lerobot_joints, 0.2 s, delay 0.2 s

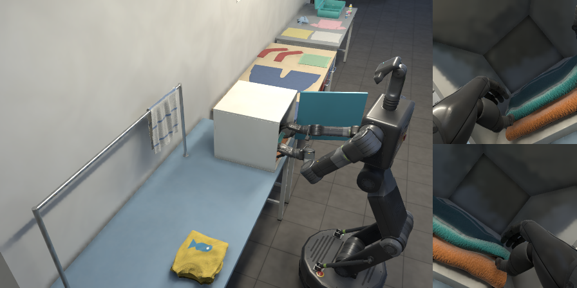R joints 16 23 -25 75 -26 -5 54, 603 -219 74, 66 13 -74, 73 15 67, 33, tips 15 23 124, 21 71 125, 4 70 125, -12 71 122, -28 73 109. L joints 39 5 -84 67 -45 -78 107, 552 1 74, 71 14 -69, -68 -14 -72, 33, tips 15 -23 124, 21 -71 126, 4 -71 126, -13 -71 121, -28 -73 109. Torso joints 393. Base. Camera -237 1671 1439, 48 -66 -58, -81 -58 -2
{"right_j1.pos": 16.2, "right_j2.pos": 23.4, "right_j3.pos": -24.6, "right_j4.pos": 75.3, "right_j5.pos": -25.7, "right_j6.pos": -5.5, "right_j7.pos": 54.0, "right_grip.pos": 34, "right_thumb_x.pos": 14.6, "right_thumb_y.pos": 22.8, "right_thumb_z.pos": 124.5, "right_index_x.pos": 21.3, "right_index_y.pos": 70.7, "right_index_z.pos": 125.3, "right_middle_x.pos": 4.1, "right_middle_y.pos": 70.0, "right_middle_z.pos": 125.1, "right_ring_x.pos": -12.4, "right_ring_y.pos": 70.9, "right_ring_z.pos": 121.6, "right_little_x.pos": -28.0, "right_little_y.pos": 72.6, "right_little_z.pos": 109.2, "left_j1.pos": 39.2, "left_j2.pos": 4.9, "left_j3.pos": -84.4, "left_j4.pos": 67.2, "left_j5.pos": -44.8, "left_j6.pos": -77.5, "left_j7.pos": 106.7, "left_grip.pos": 35, "left_thumb_x.pos": 14.6, "left_thumb_y.pos": -22.9, "left_thumb_z.pos": 124.4, "left_index_x.pos": 21.2, "left_index_y.pos": -71.3, "left_index_z.pos": 125.8, "left_middle_x.pos": 4.5, "left_middle_y.pos": -71.4, "left_middle_z.pos": 125.7, "left_ring_x.pos": -12.9, "left_ring_y.pos": -71.2, "left_ring_z.pos": 121.5, "left_little_x.pos": -27.8, "left_little_y.pos": -73.1, "left_little_z.pos": 109.4, "t1.pos": 392.7, "forward.pos": 0.0, "left.pos": 0.0, "turn_left.pos": 0.0}

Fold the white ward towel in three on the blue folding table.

{"right_j1.pos": 12.3, "right_j2.pos": 29.3, "right_j3.pos": -26.8, "right_j4.pos": 85.2, "right_j5.pos": -24.4, "right_j6.pos": -11.2, "right_j7.pos": 57.2, "right_grip.pos": 34, "right_thumb_x.pos": 15.0, "right_thumb_y.pos": 22.7, "right_thumb_z.pos": 123.9, "right_index_x.pos": 21.2, "right_index_y.pos": 70.4, "right_index_z.pos": 124.7, "right_middle_x.pos": 4.1, "right_middle_y.pos": 70.0, "right_middle_z.pos": 125.0, "right_ring_x.pos": -12.4, "right_ring_y.pos": 70.9, "right_ring_z.pos": 121.6, "right_little_x.pos": -28.0, "right_little_y.pos": 72.8, "right_little_z.pos": 109.2, "left_j1.pos": 37.6, "left_j2.pos": 6.9, "left_j3.pos": -83.9, "left_j4.pos": 76.5, "left_j5.pos": -44.0, "left_j6.pos": -82.4, "left_j7.pos": 101.5, "left_grip.pos": 35, "left_thumb_x.pos": 14.8, "left_thumb_y.pos": -22.8, "left_thumb_z.pos": 124.4, "left_index_x.pos": 21.4, "left_index_y.pos": -70.7, "left_index_z.pos": 125.8, "left_middle_x.pos": 4.4, "left_middle_y.pos": -71.6, "left_middle_z.pos": 125.8, "left_ring_x.pos": -12.9, "left_ring_y.pos": -71.3, "left_ring_z.pos": 121.4, "left_little_x.pos": -27.8, "left_little_y.pos": -73.3, "left_little_z.pos": 109.4, "t1.pos": 392.6, "forward.pos": 0.0, "left.pos": 0.0, "turn_left.pos": 0.0}
